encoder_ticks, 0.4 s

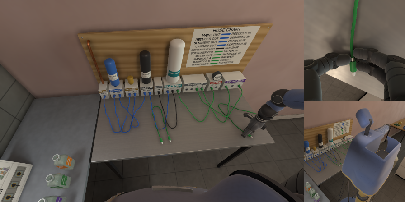R joints 78 85 -120 99 -52 -8 166, 445 -727 4, -5 -2 -100, 44 -90 0, 7, tips 0 -19 159, 15 6 161, -15 15 161. Torso joints 930. Base. Head -9 51. Camera 129 -23 890, 62 -9 -78, -16 -99 -1
2936,3010,683,3175,1462,1956,3940,7,0,-19,159,15,6,161,-15,15,161,930,0,0,2048,1946,2629

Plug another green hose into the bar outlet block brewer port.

2938,3012,685,3178,1458,1955,3940,0,0,-12,156,15,4,158,-15,10,158,930,0,0,2048,1947,2629
